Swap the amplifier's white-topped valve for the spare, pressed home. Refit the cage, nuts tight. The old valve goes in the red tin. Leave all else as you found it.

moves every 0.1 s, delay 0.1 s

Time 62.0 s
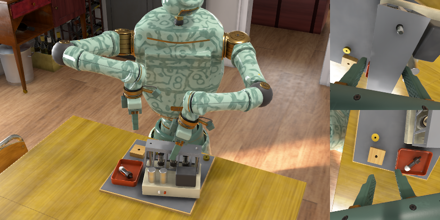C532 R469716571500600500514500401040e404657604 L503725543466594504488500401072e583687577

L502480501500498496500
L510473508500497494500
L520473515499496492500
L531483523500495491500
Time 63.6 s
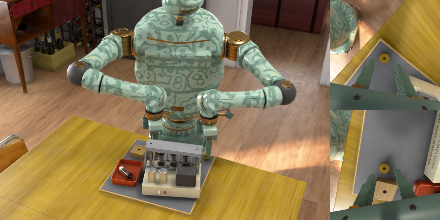C532 R486745578500600500514500401040e418674593 L536745569500600500508500400040e606691586

L500503501
hold
hold
R501490500500501499536
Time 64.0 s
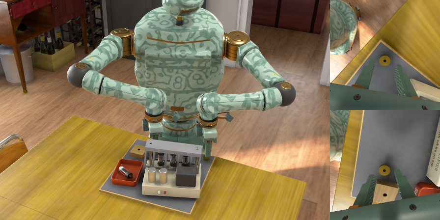C532 R486746578500600500514500401040e418675593 L536746569500600500508500400040e606692586

R501479500500502497500
R501467500500504495500
R501458500500505494500
R502453497500505493500
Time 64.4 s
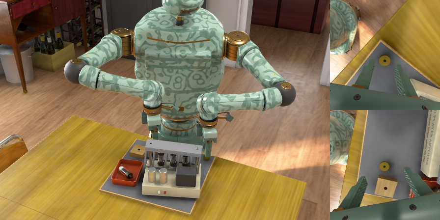C532 R487733577507600500509499400076e414669595 L536746569500600500508500400040e607692586

R501452493501506493500
R500456482501506493500
R499463471500506493500
R498475461500506492500
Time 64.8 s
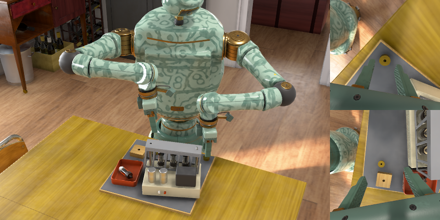C532 R487714570517599499500499400076e411662598 L536746569500600500508500400040e607692586

R498488455500506492500
R498499454500506493500
R498506457499505494500
R499507467499504495500
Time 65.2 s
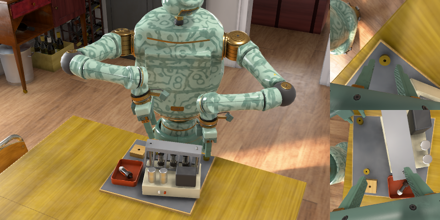C532 R486712550528596498492501400076e414665596 L536746569500600500508500400040e607692586

R500505479499502497500
R500503489499501499500
hold
hold
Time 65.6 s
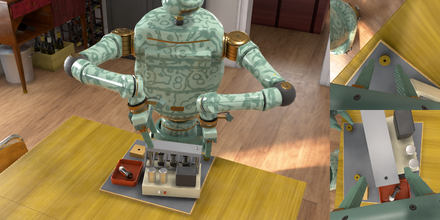C532 R486713544531595497490500401076e416666594 L536746569500600500508500400040e606692586

hold
hold
R500509501
R500517502
R500520501
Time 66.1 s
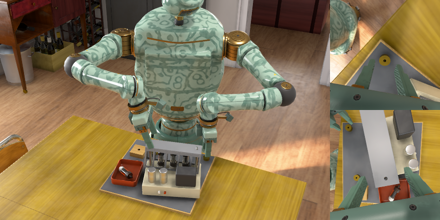C532 R486716545530595497490500401076e415668595 L536746569500600500508500400040e607692586

R500517501
R501510501
R500503501
R500500501
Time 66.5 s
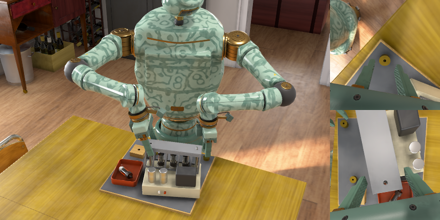C532 R486722545531595497490500401076e415671594 L536746569500600500508500400040e607692586

R500499501500500500468
hold
R500499500
hold
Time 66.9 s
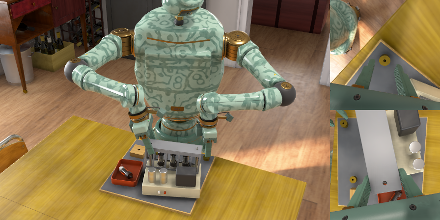C532 R486722545531595497490500401054e415671595 L536746569500600500508500400040e607692586

hold
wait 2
R500499499
R499499498
R500501499499500498500
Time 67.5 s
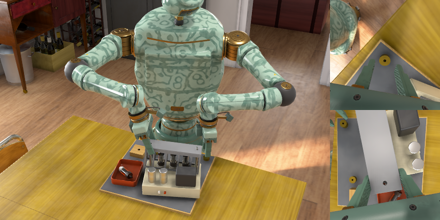C532 R486722544531595497490500400054e415671594 L536746569500600500508500400040e607692586

R500503500499501497500
R501504500500501496500
R501504500500501497500
R501504500499501497500
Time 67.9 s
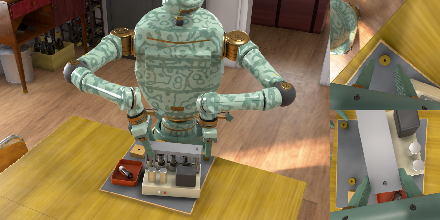C532 R486724544535594497490500400054e414674595 L536746569500600500508500400040e606692586

R501504500499501497500
hold
hold
R501500500500501500518
